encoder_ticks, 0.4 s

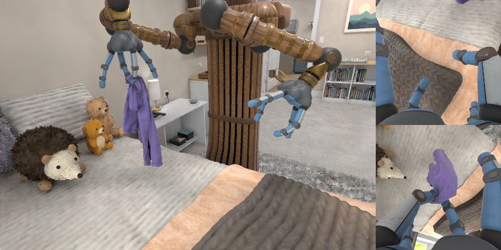R joints 26 105 -83 86 105 -97 -15, 723 -57 472, 0 0 -100, 23 97 0, 1, tips 0 -8 180, 116 0 177, 2 12 180, -115 0 177. L joints -8 107 109 124 -78 -105 -49, 556 448 306, 48 -47 -74, -49 -84 22, 84, tips 0 56 179, 143 0 161, 0 -47 179, -146 0 158. Torso joints 367. Base. Camera 1304 660 618, -74 -56 -37, -59 81 -7
2349,3248,1100,3023,3240,940,1872,1,0,-8,180,116,0,177,2,12,180,-115,0,177,1952,3264,3287,3457,1164,856,1492,84,0,56,179,143,0,161,0,-47,179,-146,0,158,367,0,0,2048

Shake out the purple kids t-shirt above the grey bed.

2347,3239,1110,3019,3231,929,1690,0,0,25,155,116,0,177,0,-33,142,-115,0,177,1982,3302,3382,3463,1172,831,1394,65,0,46,179,146,0,158,0,-44,179,-147,0,158,368,0,0,2048
